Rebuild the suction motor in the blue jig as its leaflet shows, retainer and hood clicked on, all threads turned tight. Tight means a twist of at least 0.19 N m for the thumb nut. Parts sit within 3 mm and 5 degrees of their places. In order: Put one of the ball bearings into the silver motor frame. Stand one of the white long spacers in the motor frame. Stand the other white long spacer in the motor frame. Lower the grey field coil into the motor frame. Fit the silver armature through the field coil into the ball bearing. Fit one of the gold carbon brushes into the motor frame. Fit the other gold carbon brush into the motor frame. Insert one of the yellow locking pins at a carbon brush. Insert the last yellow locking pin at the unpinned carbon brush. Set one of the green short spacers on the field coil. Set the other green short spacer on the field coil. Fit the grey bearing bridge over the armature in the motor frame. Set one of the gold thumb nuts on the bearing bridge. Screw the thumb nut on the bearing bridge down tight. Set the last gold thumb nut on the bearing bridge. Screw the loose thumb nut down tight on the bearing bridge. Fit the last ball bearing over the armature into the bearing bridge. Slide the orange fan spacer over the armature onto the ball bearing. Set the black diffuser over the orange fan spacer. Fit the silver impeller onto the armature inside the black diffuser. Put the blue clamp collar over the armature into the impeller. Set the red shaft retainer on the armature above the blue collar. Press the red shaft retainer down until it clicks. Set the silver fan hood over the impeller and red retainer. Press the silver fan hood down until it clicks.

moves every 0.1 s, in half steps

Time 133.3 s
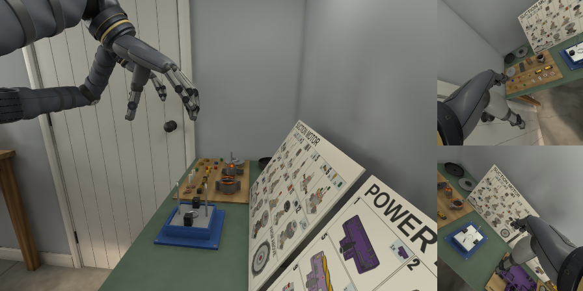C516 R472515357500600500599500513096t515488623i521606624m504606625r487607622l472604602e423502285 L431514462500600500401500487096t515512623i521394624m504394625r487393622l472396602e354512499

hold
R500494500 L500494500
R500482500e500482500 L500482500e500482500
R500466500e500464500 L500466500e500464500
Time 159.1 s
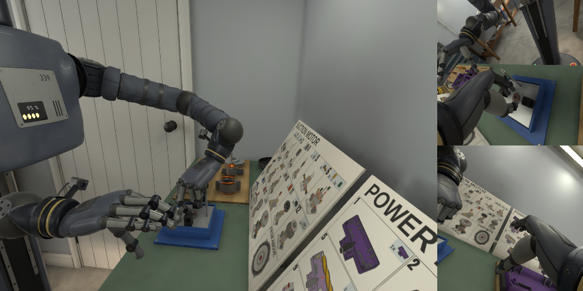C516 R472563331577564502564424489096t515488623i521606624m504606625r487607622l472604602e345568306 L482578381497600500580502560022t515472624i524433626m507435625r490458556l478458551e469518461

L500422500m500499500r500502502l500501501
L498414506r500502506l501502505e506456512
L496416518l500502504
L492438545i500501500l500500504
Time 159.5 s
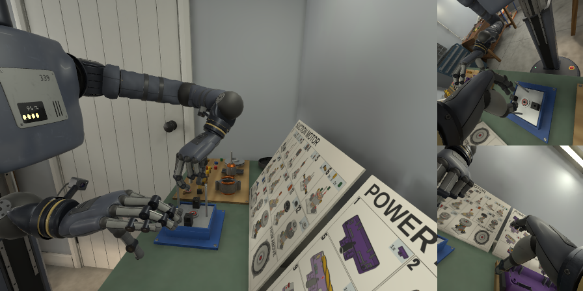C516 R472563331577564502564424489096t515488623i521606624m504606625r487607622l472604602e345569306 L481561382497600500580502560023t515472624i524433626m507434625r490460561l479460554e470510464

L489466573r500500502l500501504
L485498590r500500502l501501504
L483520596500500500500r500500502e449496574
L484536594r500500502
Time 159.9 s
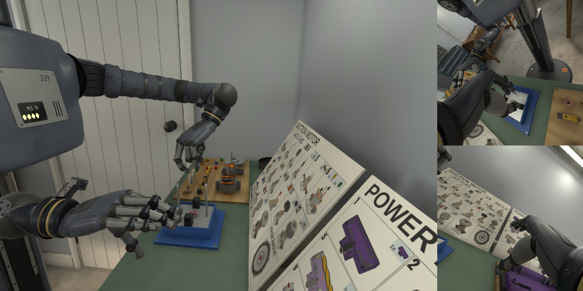C516 R472563331577564502564424489096t515488623i521606624m504606625r487607622l472604602e346569305 L478559400497600500580502560023t515472624i524434626m507434625r490460563l479461559e461508478

L485540593501500498500r500500502l500500501
L485542593r500500502
L484540594
L484540594500500500500
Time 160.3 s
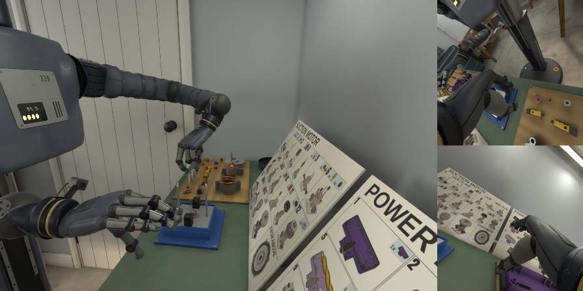C516 R472563331577564502564424489096t515488623i521606624m504606625r487607622l472604602e346569305 L475567420498600500580501560023t515472624i524434626m507434625r490460566l479461560e449509491

L484540594e442490544
L485540590
L486536583501500498500
L489530565
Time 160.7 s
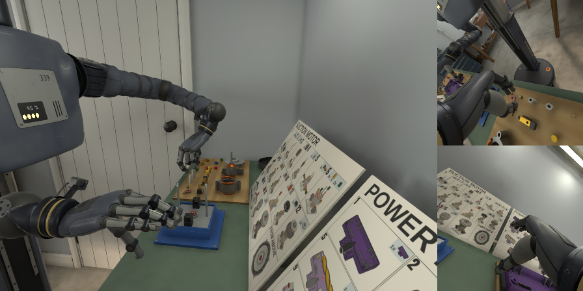C516 R472562331577564502564424489096t515488623i521606624m504606625r487607622l472604602e345569306 L472576439499600500580501560023t515472624i524434626m507434625r490460566l479461560e437508499

L494520546
L497510523
hold
L498500499
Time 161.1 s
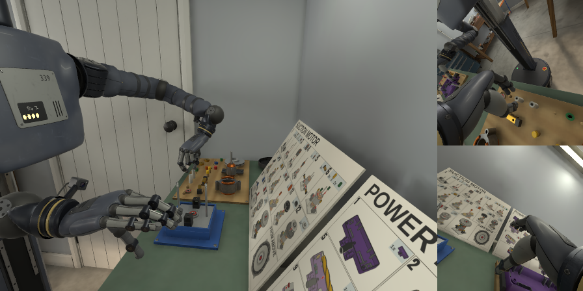C516 R472563331577564502564424489096t515488623i521606624m504606625r487607622l472604602e345569306 L471578446499600500580501560023t515472624i524434626m507434625r490460566l479461560e434507501

hold
hold
hold
L500512500t500502500i500498500m500498500
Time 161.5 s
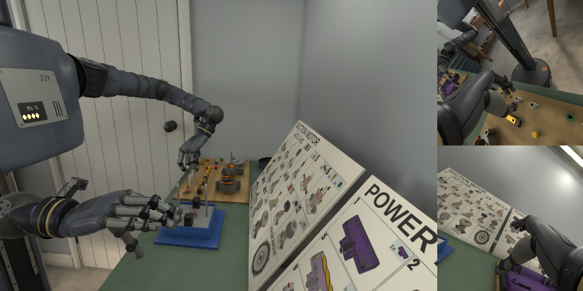C516 R472563331577564502564424489096t515488623i521606624m504606625r487607622l472604602e345569306 L471579445499600500580501560023t515472624i524434626m507434625r490460566l479461560e434507501

L501526498498500499500
L500530500
L502528501
L500524500501500498500
